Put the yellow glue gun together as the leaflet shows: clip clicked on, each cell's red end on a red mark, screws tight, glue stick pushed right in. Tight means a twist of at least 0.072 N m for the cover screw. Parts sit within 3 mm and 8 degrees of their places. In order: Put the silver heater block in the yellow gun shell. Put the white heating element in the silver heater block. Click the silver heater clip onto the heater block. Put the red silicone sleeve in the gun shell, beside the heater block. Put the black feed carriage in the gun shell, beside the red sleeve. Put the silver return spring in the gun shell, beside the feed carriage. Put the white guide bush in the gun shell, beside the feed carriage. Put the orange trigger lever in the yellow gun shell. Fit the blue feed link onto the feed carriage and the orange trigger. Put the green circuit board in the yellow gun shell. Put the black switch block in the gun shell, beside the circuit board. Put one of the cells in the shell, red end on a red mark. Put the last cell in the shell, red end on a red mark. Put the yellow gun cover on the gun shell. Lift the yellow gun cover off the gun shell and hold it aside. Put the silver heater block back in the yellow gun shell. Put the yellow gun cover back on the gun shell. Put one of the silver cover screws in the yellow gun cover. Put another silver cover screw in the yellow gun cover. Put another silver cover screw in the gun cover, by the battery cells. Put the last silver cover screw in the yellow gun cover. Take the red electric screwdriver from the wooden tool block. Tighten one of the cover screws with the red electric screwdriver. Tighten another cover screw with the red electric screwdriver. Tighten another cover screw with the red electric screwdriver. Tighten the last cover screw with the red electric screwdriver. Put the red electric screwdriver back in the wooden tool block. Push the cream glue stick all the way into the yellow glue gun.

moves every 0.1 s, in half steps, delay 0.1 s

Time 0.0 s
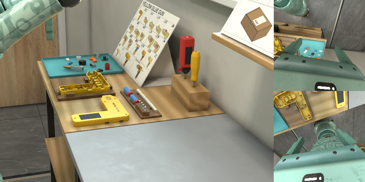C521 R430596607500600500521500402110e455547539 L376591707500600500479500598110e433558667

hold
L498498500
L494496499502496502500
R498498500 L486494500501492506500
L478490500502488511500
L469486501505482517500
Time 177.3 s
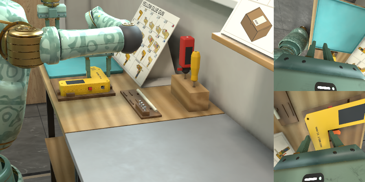C521 R466646648502600492404500471065e495590586 L416621698499600500596501529025e352582725

R500498500
hold
hold
R503486494
R509472485
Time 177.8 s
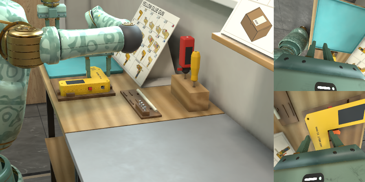C521 R466646648502600492404500471065e495590586 L416621698499600500596501529025e352582725

R524472463502500500500
R542480442
R557488426504500501500
R562496417
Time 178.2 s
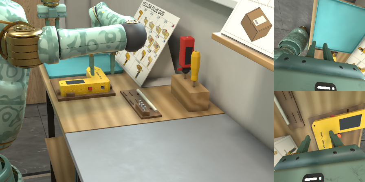C521 R472641641502600493404500471065e499587577 L416621698499600500596500529025e352582725

R563500413502500502500
R565500413502498502460
R565498413502500500460
R562498417502500500460
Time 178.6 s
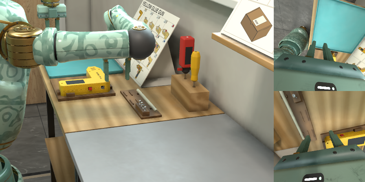C521 R487640622501600496405500470063e504586553 L416621698499600500596500529025e352582725

R557500422502500500489
R552504429502500500500
R542512442502500500500
R534518455
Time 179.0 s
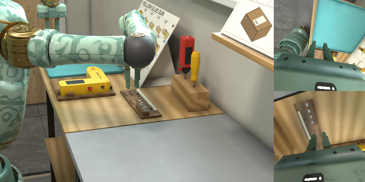C521 R500641605501600499405500470021e502586533 L416621698499600500596500529025e352582725

R521520473500500500500
R508518489
R501514496
R500508498
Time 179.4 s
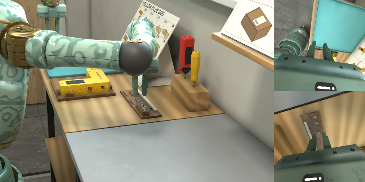C521 R505645598500600499405500470021e500588526 L416621698499600500596501529025e352582725

R500504500
hold
hold
hold
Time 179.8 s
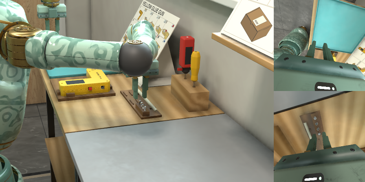C521 R505646598500600499405500470021e500588526 L416621698499600500596501529025e352582725

hold
R500506498
R500512498
R498512498
R498510500
R500508500
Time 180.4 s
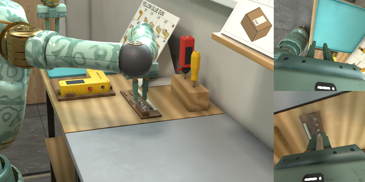C521 R505648598500600499405500470021e500589526 L416621698499600500596501529025e352582725

R500504500
hold
R498500500
R498500500500500500487
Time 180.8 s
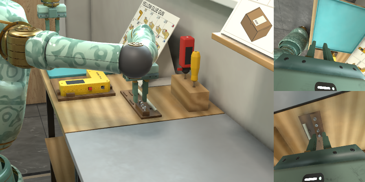C521 R505650598500600499405500470021e500590526 L416621698499600500596501529025e352582725

hold
hold
hold
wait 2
R500492498
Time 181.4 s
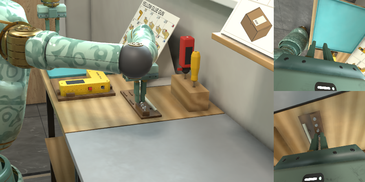C521 R505650598500600499405500470009e500590526 L416621698499600500596501529025e352582725

R500484498
R500476500
R498468502
R495458505
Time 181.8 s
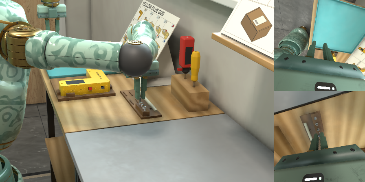C521 R505646598500600499405500470009e500589526 L416621698499600500596501529025e352582725

R490452515
R475454542
R460460572
R451476589
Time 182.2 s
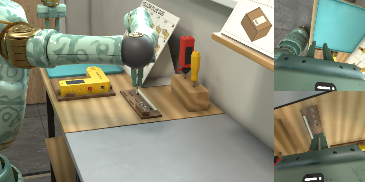C521 R501636605500600499405500470009e501585531 L416621698499600500596501529025e352582725

R446492595
R446498595
R446500597
R446500597e488510601
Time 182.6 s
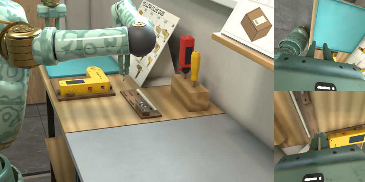C521 R491634624500600499405500470009e503583553 L416621698499600500596501529025e352582725

R446500597
R446500597
R448502595
R453500590
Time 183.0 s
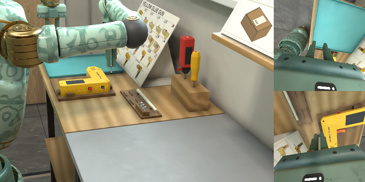C521 R479634645500600498405499470009e499584576 L416621698499600500596501529025e352582725

R454500582
R462500569
R471502556
R480506537
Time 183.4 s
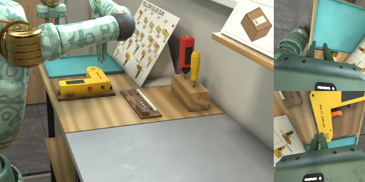C521 R468634664500600498405500470009e489583594 L416621698499600500596501529025e352582725

R488510522
R494512509
R497510504
R500506500
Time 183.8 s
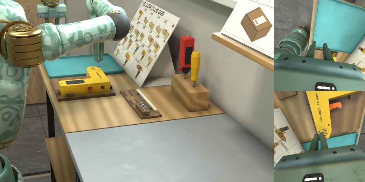C521 R465637669500600499405500470009e485584599 L416621698499600500596501529025e352582725

R500504500502502500500
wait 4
R500500498
hold
hold
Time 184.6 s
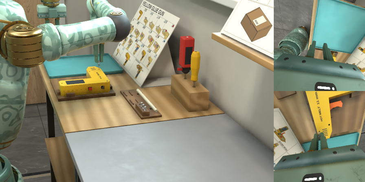C521 R465638669500600500404500471009e485585599 L416621698499600500596501529025e352582725

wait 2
R498502500
R498504500
R500504500
R500506500
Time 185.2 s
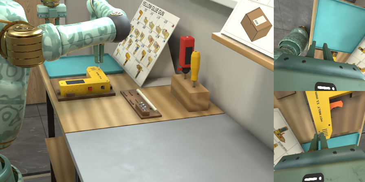C521 R465638669500600500404500471009e485585599 L416621698499600500596501529025e352582725

R500506500
R500508498
R498510498
R498510500
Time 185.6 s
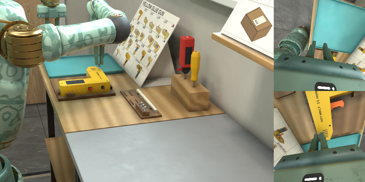C521 R465640669500600500404500471009e486586599 L416621698499600500596501529025e352582725

R500508500
R500510498e502514500
R498510498
R498510500
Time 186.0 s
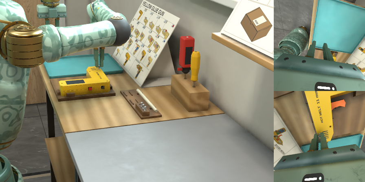C521 R465643669500600500404500471009e486588599 L416621698499600500596501529025e352582725

R500508500
R500506500
hold
R500500500
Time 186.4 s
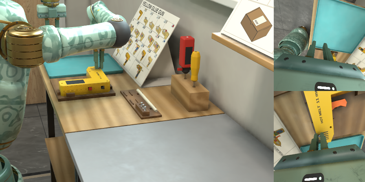C521 R465644669500600500404500471009e486590599 L416621698499600500596500529025e352582725

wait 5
R500500498500500500506
hold
hold
hold
hold
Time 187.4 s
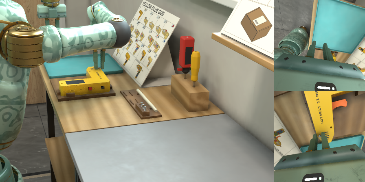C521 R465645669500600500404500471015e486590599 L416621698499600500596501529025e352582725

hold
R503482494
R509470483500500498506
R524476453
R541490424500500500500
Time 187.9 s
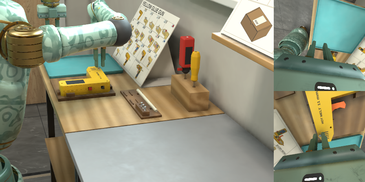C521 R466641667500600500404500471021e487588598 L416621698499600500596501529025e352582725

R550496405
R554498395
R556498394
R556500394
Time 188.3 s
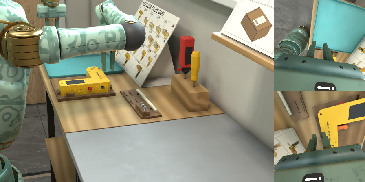C521 R477640648501600501404501471021e498587578 L416621698499600500596501529025e352582725

R556500394e522504390
R556500394
R556500394
R556498394498498500500
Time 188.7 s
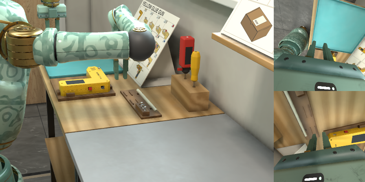C521 R490640625500600500404500471021e504587553 L416621698499600500596501529025e352582725

R553500399
R548502406
R541508422
R532516440
